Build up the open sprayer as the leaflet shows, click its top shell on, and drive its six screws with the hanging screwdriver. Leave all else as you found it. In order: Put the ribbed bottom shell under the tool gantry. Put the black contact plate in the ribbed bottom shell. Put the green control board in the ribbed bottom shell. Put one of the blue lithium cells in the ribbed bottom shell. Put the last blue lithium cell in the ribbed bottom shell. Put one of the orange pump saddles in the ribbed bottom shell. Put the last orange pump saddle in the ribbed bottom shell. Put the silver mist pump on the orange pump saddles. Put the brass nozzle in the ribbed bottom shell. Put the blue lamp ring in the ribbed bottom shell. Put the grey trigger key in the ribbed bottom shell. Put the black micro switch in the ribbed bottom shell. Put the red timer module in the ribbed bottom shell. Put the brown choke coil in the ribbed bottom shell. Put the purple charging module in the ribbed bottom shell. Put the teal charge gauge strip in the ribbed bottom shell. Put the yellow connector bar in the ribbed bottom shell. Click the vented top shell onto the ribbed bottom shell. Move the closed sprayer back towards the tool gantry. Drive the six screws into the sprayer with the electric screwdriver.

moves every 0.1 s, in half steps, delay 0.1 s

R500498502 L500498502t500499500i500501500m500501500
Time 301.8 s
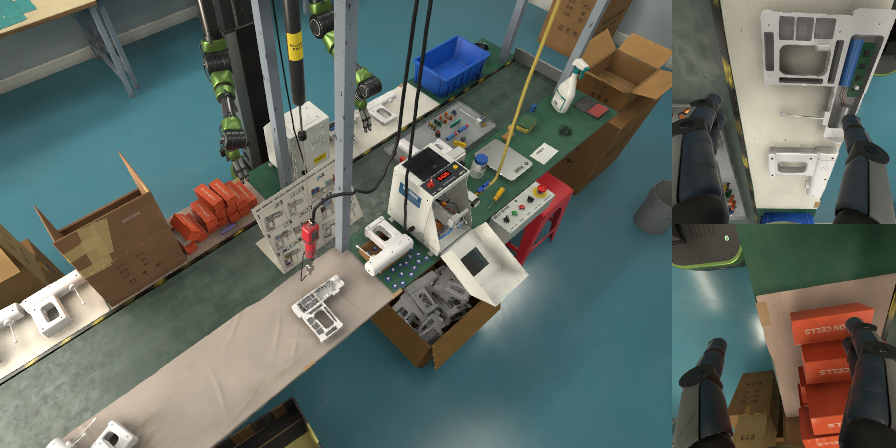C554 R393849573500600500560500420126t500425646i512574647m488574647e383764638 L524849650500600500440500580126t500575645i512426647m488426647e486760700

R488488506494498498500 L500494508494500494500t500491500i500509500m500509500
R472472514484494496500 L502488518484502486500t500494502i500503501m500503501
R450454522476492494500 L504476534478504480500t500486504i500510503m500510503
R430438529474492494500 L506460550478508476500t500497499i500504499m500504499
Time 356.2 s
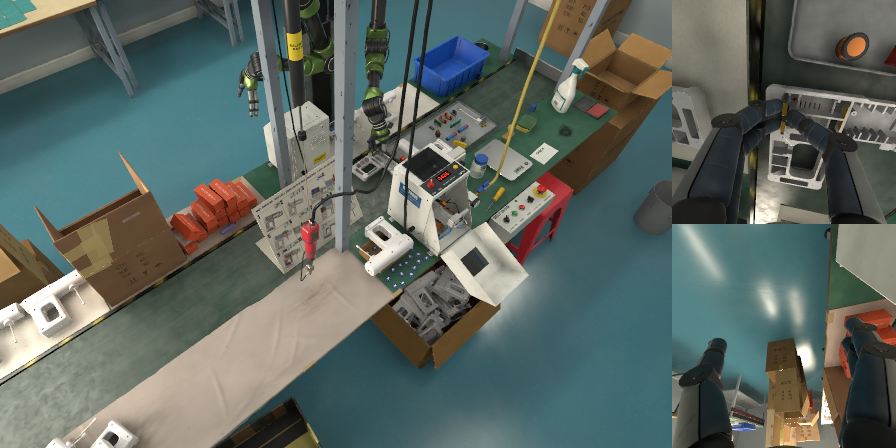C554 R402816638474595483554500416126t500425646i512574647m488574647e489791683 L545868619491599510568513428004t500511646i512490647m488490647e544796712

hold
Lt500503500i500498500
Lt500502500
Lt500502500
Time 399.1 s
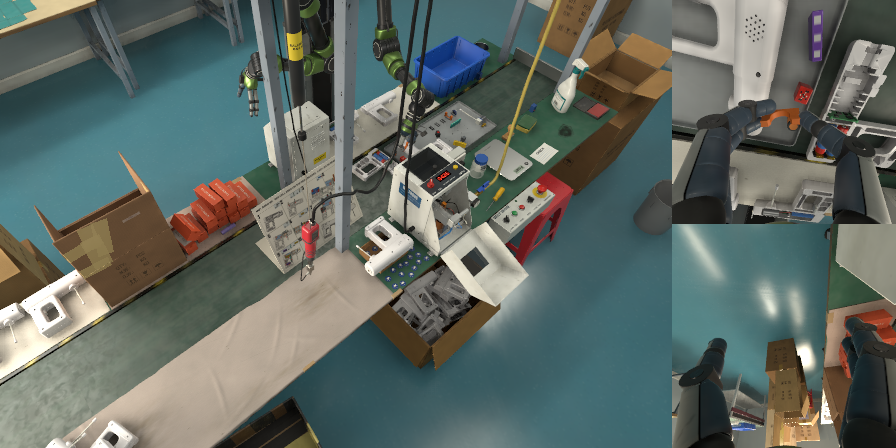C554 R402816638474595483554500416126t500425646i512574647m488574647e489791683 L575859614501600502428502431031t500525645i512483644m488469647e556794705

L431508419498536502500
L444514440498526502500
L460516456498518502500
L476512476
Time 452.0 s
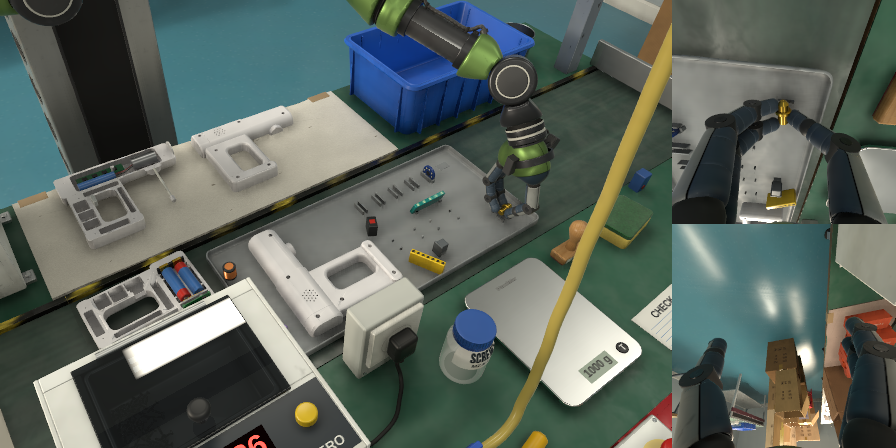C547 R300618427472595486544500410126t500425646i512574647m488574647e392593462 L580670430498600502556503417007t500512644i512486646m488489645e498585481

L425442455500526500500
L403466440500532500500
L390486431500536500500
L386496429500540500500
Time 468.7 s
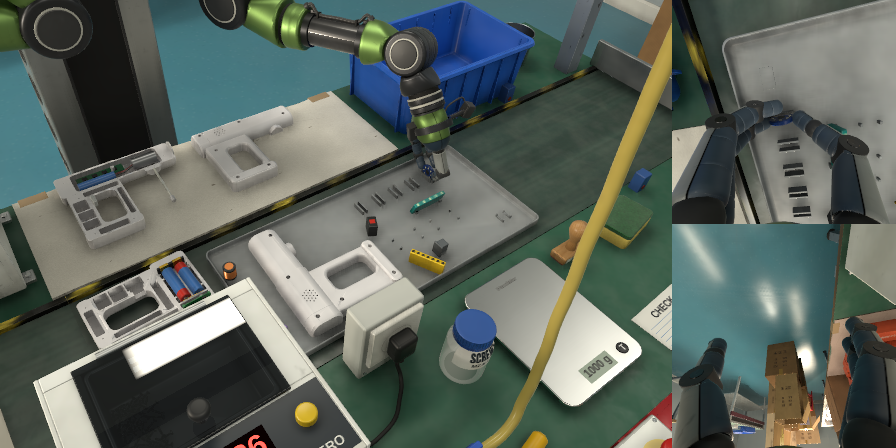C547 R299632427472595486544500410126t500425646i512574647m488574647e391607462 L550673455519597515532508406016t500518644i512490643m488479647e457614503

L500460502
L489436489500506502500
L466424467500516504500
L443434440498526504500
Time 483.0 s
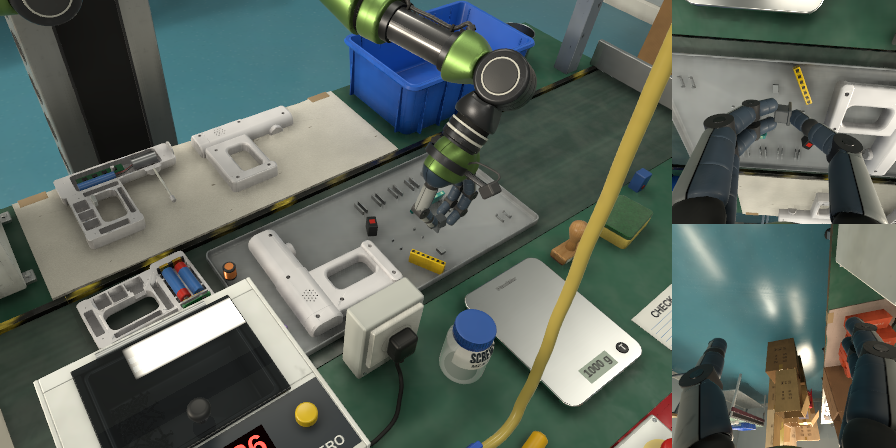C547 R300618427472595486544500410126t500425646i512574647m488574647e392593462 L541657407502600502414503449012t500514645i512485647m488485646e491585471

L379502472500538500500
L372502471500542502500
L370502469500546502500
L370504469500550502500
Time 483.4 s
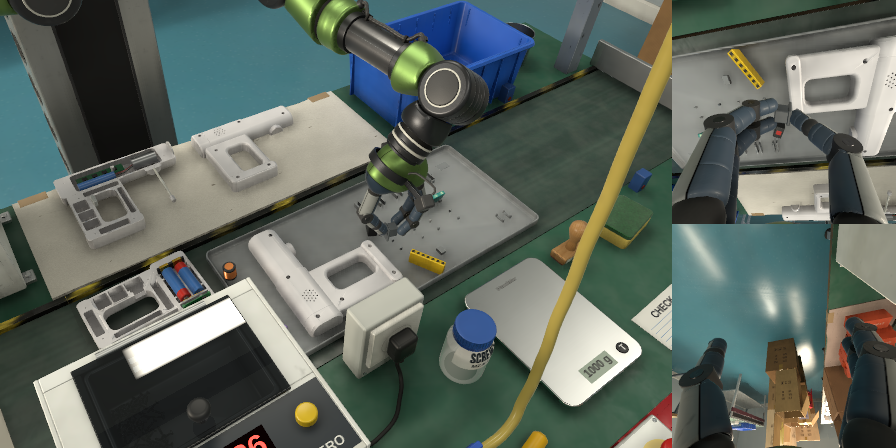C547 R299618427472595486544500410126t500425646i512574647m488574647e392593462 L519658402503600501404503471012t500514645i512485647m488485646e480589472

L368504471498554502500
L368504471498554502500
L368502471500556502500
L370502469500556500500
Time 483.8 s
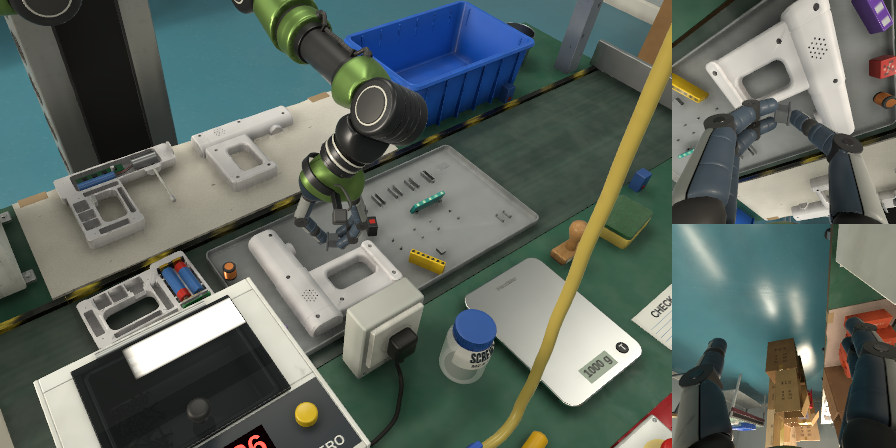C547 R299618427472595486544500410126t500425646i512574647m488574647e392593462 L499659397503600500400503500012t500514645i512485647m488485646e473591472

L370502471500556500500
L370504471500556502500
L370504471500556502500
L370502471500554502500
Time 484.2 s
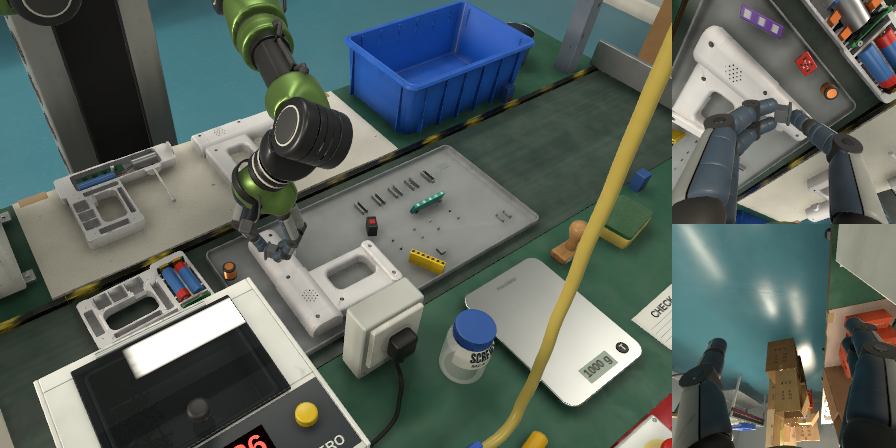C547 R299618427472595486544500410126t500425646i512574647m488574647e392593462 L476660392503600499406503534012t500514645i512485647m488485646e466591468

L370502471498552500500
L370502471500550500500
L374502471500546500500
L379502472500542500500
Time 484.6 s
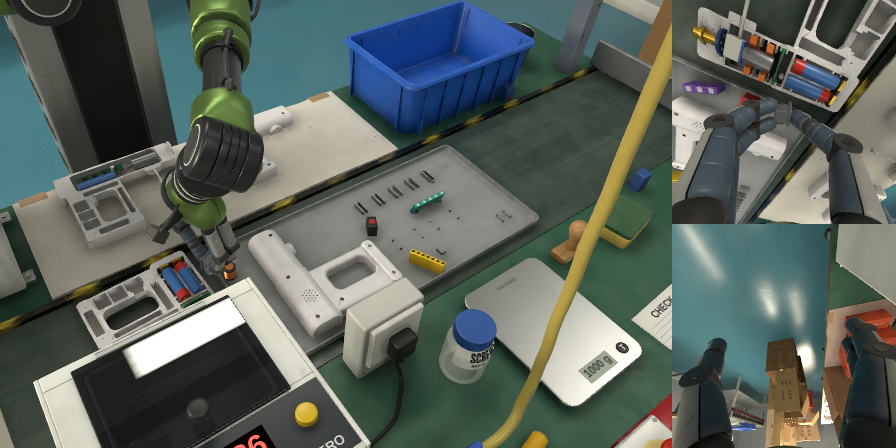C547 R299618427472595486544500410126t500425646i512574647m488574647e392593462 L453660387503600498421503562012t500514645i512485647m488485646e458589462

L391506475498534502500
L405510480498528502500
L428514485500520502500
L449516489500514500500
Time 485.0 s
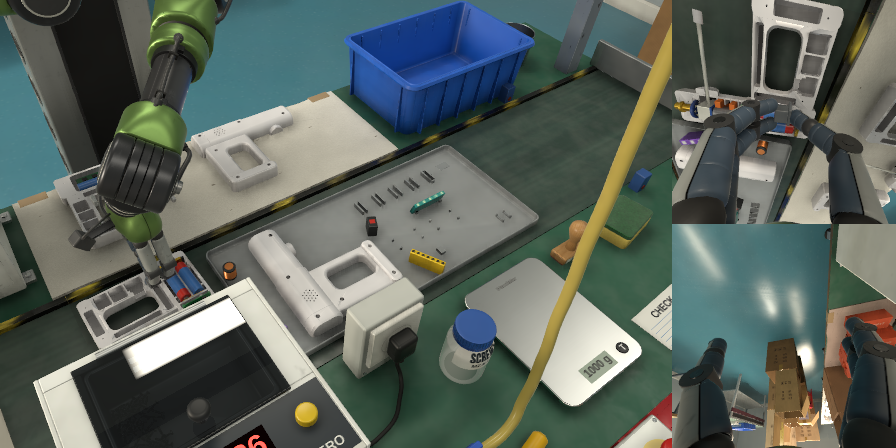C547 R299618427472595486544500410126t500425646i512574647m488574647e392593462 L433662382502600498437503577012t500514645i512485647m488485646e449584453

L471512495500508500500
hold
L496500502
hold
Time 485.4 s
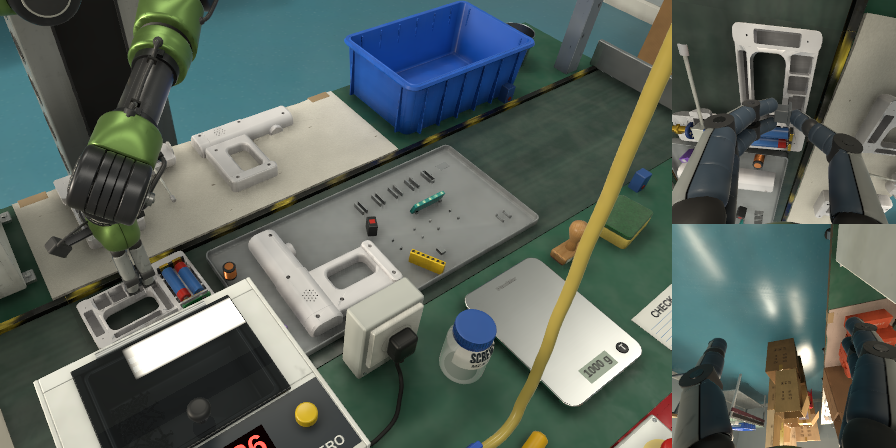C547 R299618427472595486544500410126t500425646i512574647m488574647e392593462 L429664381502600498440503580012t500514645i512485647m488485646e447582450

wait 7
L502500502
hold
hold
hold
L500500504500510502500
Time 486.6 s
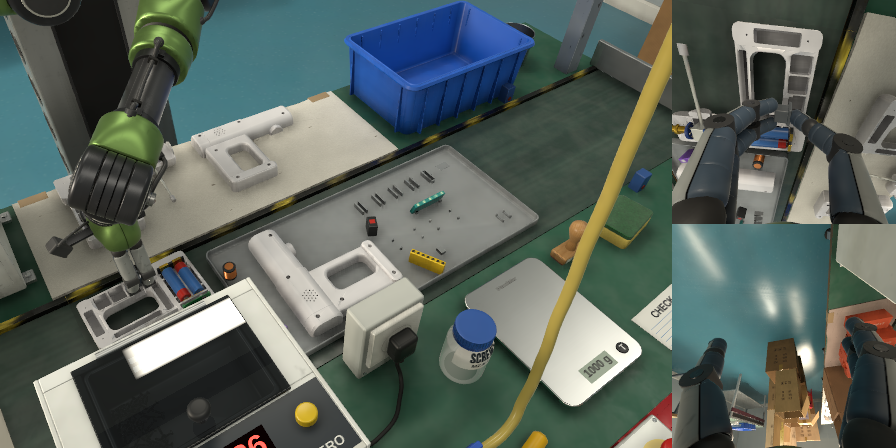C547 R299618427472595486544500410126t500425646i512574647m488574647e391593462 L429664381502600498439503580012t500514645i512485647m488485646e447582450

L498504504500520502500
L496510504500522504500
L496514504500518502500
L498518504500512502500
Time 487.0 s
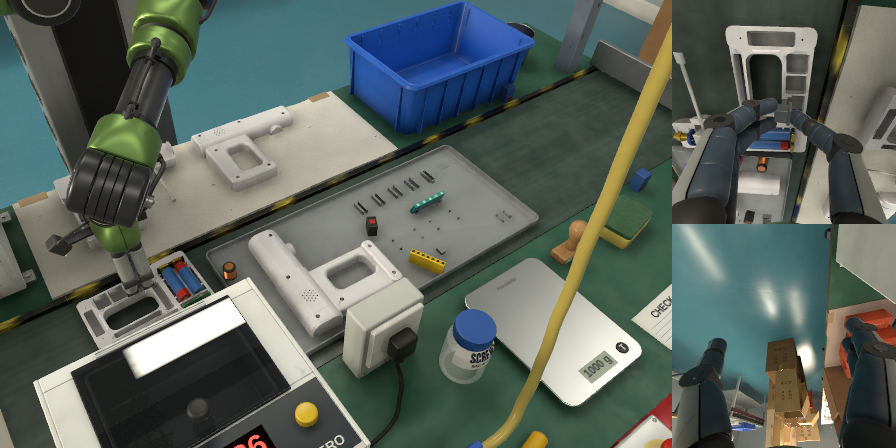C547 R299618427472595486544500410126t500425646i512574647m488574647e392593462 L429665381500600498448501585012t500514645i512485647m488485646e447581448

L500520502
L500520502
L500518504
L500510502
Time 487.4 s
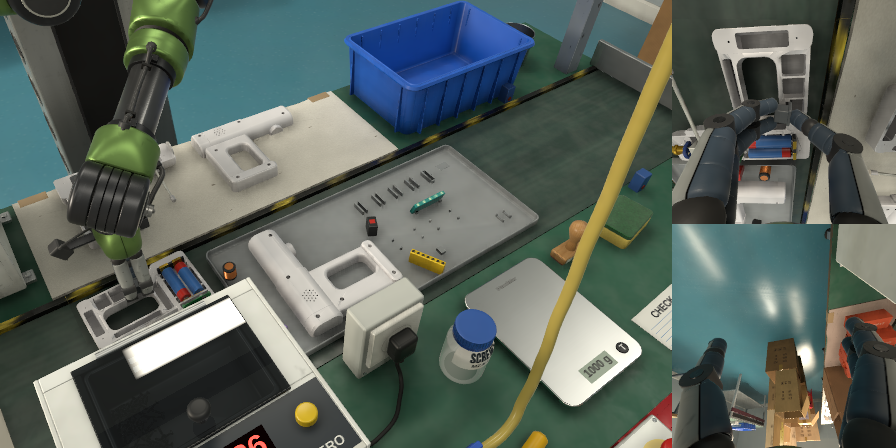C547 R299618427472595486544500410126t500425646i512574647m488574647e392593462 L429669382499600499451501587012t500514645i512485647m488485646e446578446

hold
R500500502
hold
hold
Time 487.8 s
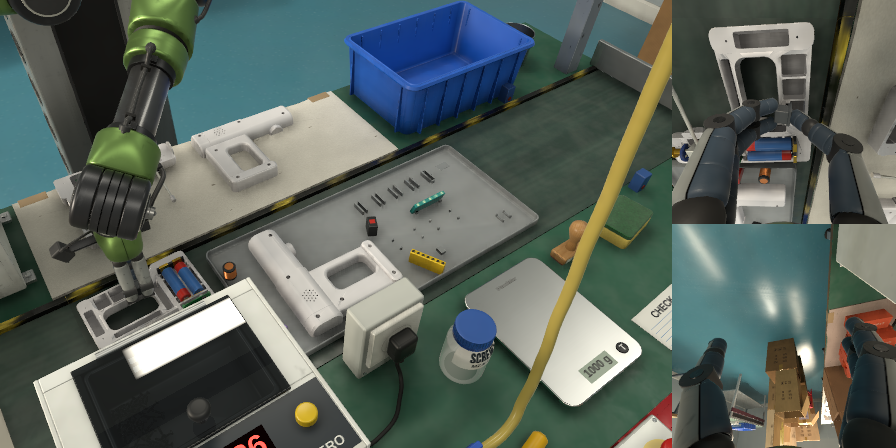C547 R299618427472595486544500410126t500425646i512574647m488574647e391593462 L429670382499600498451501587012t500514645i512485646m488485646e446578445

L500494502
L500486502
L500478502
L500474504
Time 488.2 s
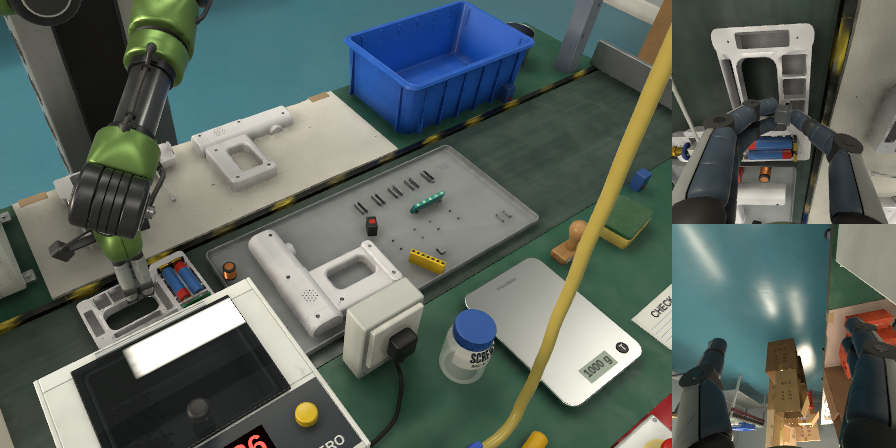C547 R299618427472595486544500410126t500425646i512574647m488574647e391593462 L429668381499600498451501587012t500514645i512485647m488485646e446579447

L500474504
L500478504
hold
L500492502
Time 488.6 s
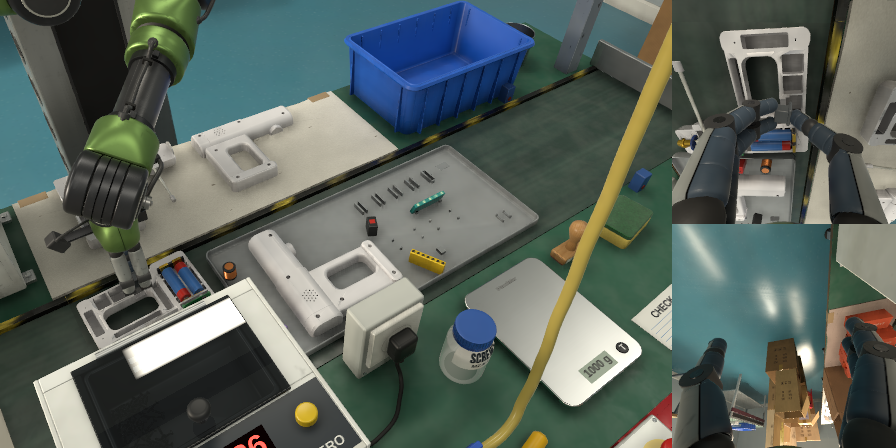C547 R299618427472595486544500410126t500425646i512574647m488574647e391593462 L429664382500600498451501587012t500514645i512485647m488485646e447581449

Lt500491497i500510496
hold
hold
hold
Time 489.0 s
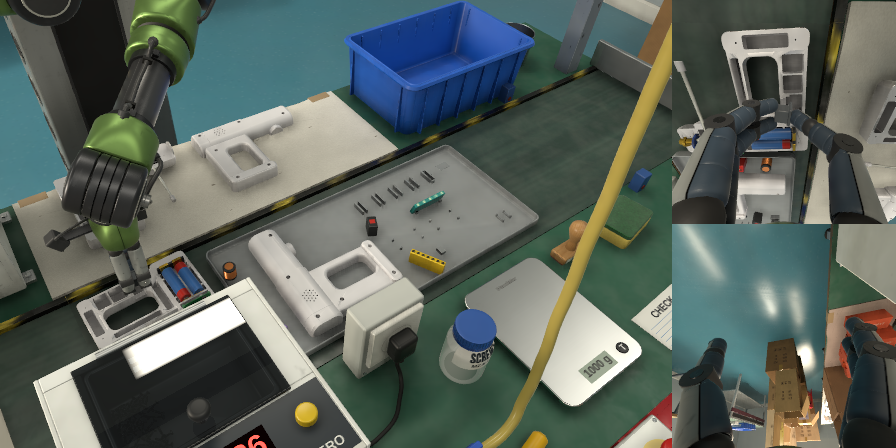C547 R299618427472595486544500410126t500425646i512574647m488574647e391593462 L429664382499600498451501587012t500514645i512485646m488485646e447581449

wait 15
L500502504496492502500
L502506504490484503500
L503508506486478505500
L505508506484478506500
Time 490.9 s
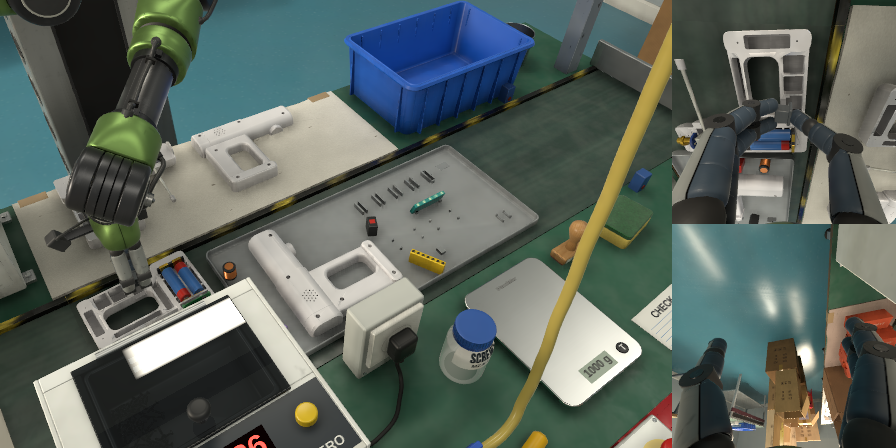C547 R299618427472595486544500410126t500425646i512574647m488574647e392593462 L429664382499600496447502585012t500514645i512485646m488485646e447582451

L503510506486482505500
L502514504490488505500
L500516502
L500518500
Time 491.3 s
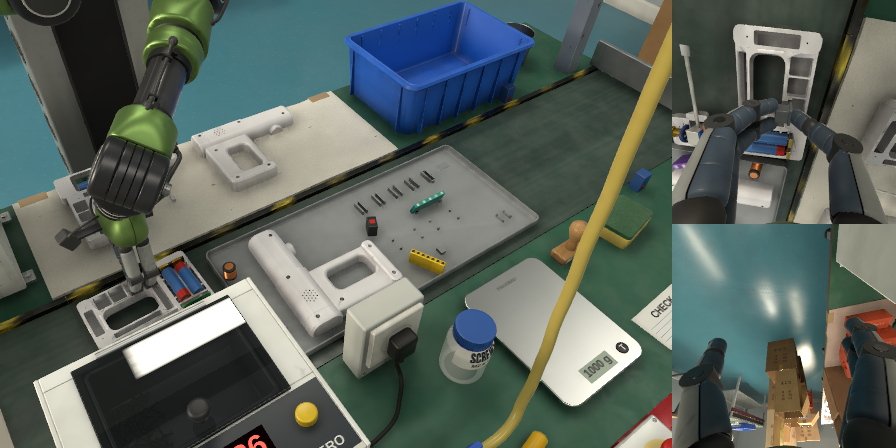C547 R299618427472595486544500410126t500425646i512574647m488574647e391593462 L429666382496599488438507578012t500514645i512485646m488485646e449587458

L500516502
L500512502
L500512504
hold
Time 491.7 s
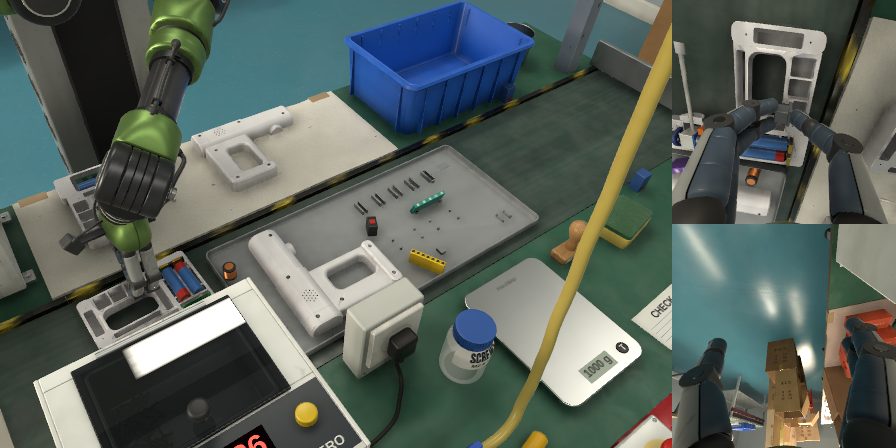C547 R299618427472595486544500410126t500425646i512574647m488574647e392593462 L430669382496599487437507578012t500514645i512485646m488485646e449587457

hold
hold
hold
L498492504
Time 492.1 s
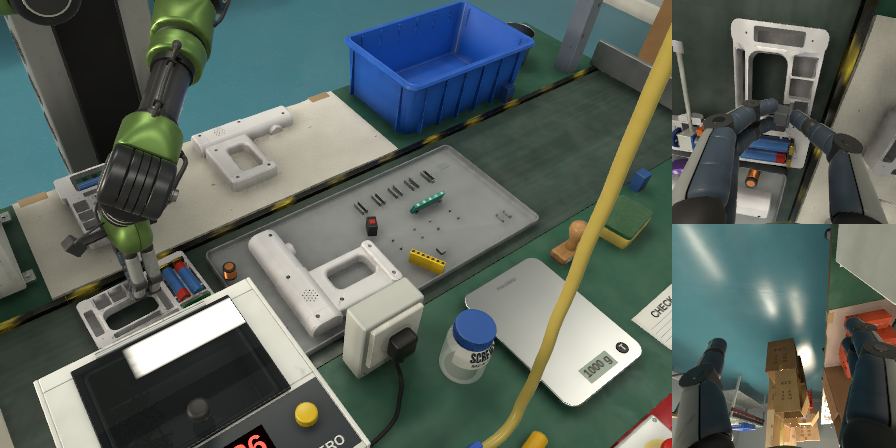C547 R299618427472595486544500410126t500425646i512574647m488574647e392593462 L430669382496599487437507577012t500514645i512485646m488485646e449587457

L498480504
L498474502
L498472502t500491497i500507498
L500480502
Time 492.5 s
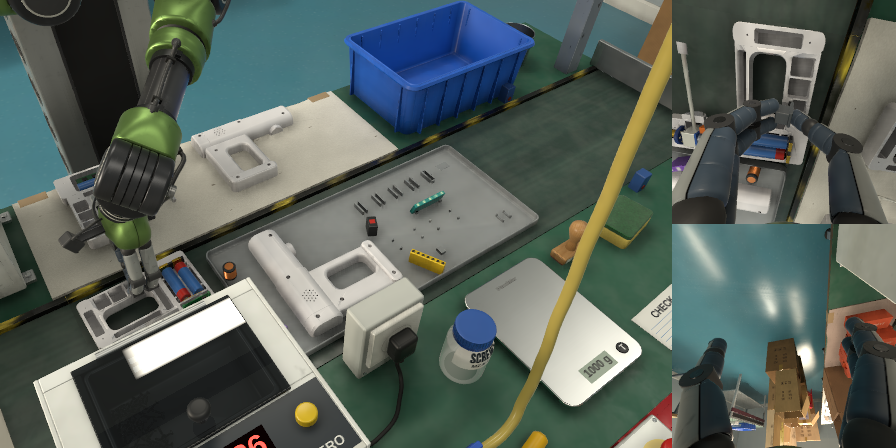C547 R299618427472595486544500410126t500425646i512574647m488574647e391593462 L430667382496599487437507578011t500514645i512486646m488486646e449587458

hold
hold
hold
hold
hold
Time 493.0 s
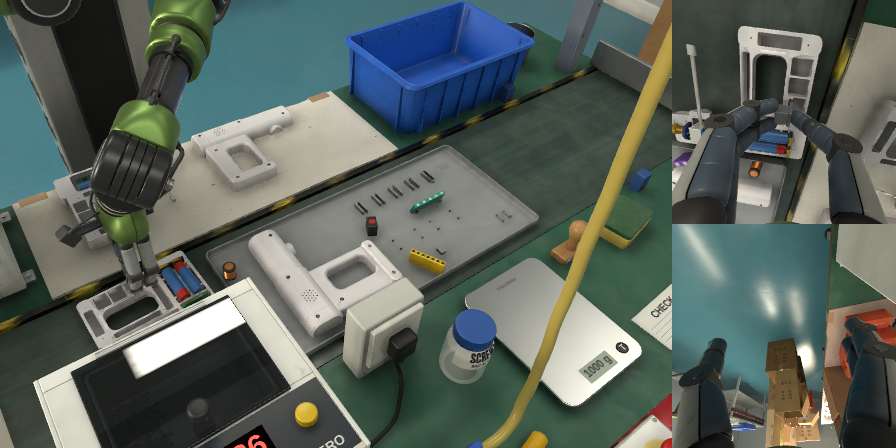C547 R299618427472595486544500410126t500425646i512574647m488574647e391593462 L430665382496599488437507578012t500515645i512486646m488485646e449588459

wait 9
L498504500506496499500
L498508500512494499500
L498510498514496499500
L500512500510498499500
L500514500
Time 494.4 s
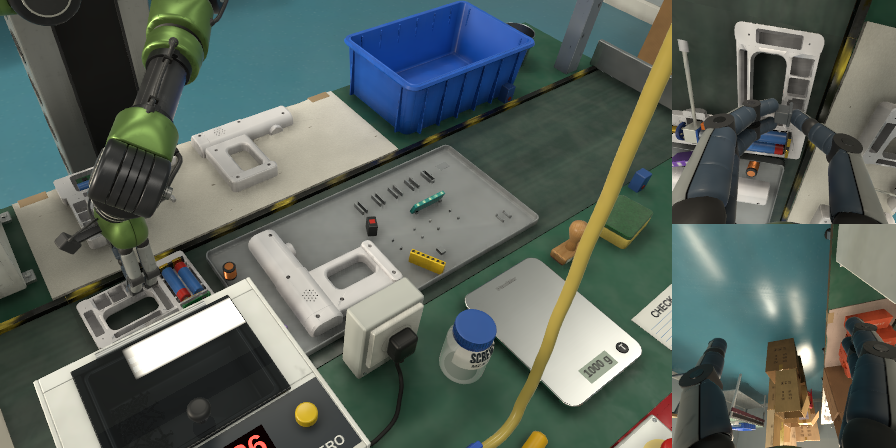C547 R299618427472595486544500410126t500425646i512574647m488574647e391593462 L429666382497600494436503576012t500515645i512486646m488485646e449584453

L500516502
L500514502
L500512502
L500510502
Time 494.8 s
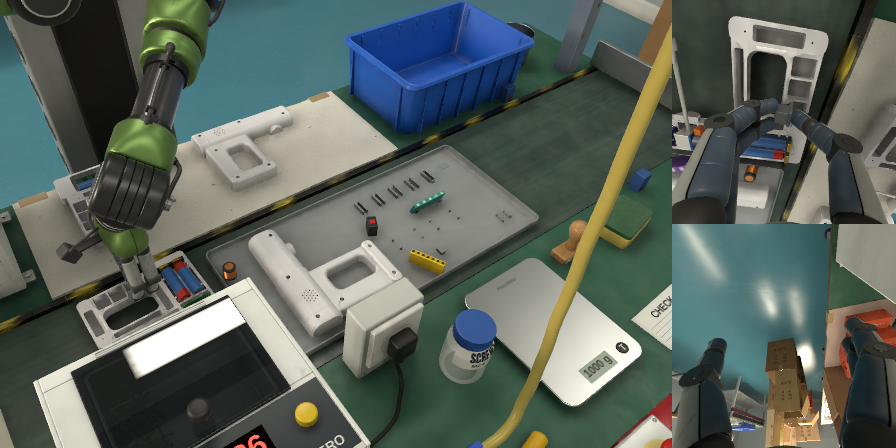C547 R299618427472595486544500410126t500425646i512574647m488574647e392593462 L429669381497600495435502576012t500514645i512485646m488485646e449583452

hold
hold
hold
L498500504m500510497
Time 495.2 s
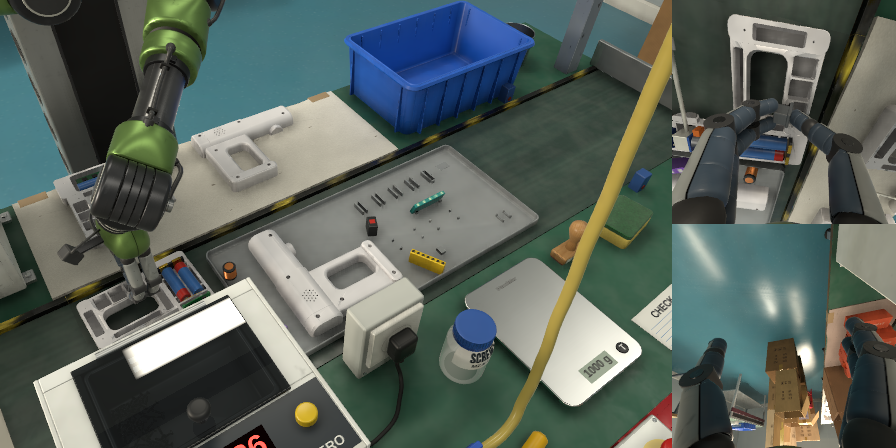C547 R299618427472595486544500410126t500425646i512574647m488574647e391593462 L430669381497600495435502576012t500514645i512485646m488484647e449583451

L498496504
L498492504
L500492502
L500492502
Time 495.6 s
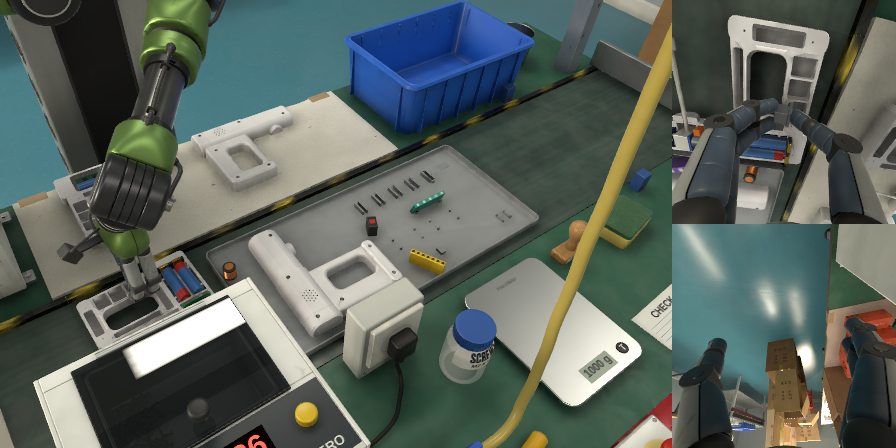C547 R299618427472595486544500410126t500425646i512574647m488574647e391593462 L429669381497600495435502576012t500514645i512485646m488485647e449583452

hold
hold
hold
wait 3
L498496502501498492500
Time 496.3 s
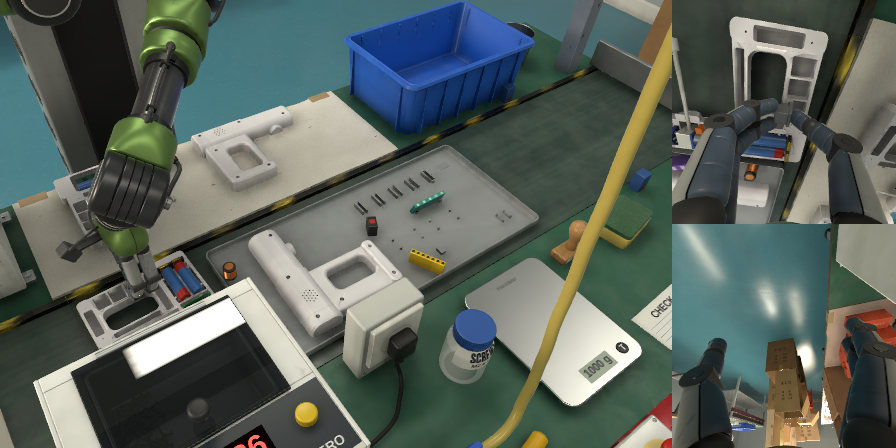C547 R299618427472595486544500410126t500425646i512574647m488574647e391593462 L429668381497600495435502576012t500514645i512485646m488485647e449583452

L498494502502498484500
L496494502502498478500
L496494502502498478500
L496496502502498480500
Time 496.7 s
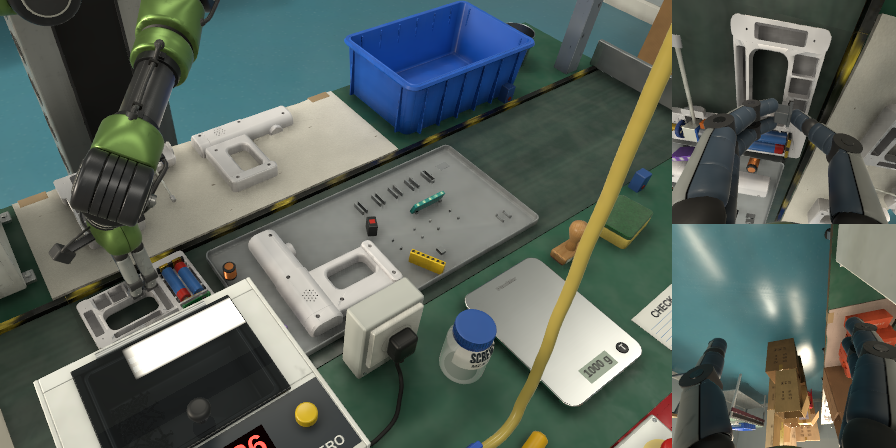C547 R299618427472595486544500410126t500425646i512574647m488574647e392593462 L429667382508600496435508575012t500514645i512485646m488485647e446583452

L498500502501498486500
L498508502
L500514502
L500516502
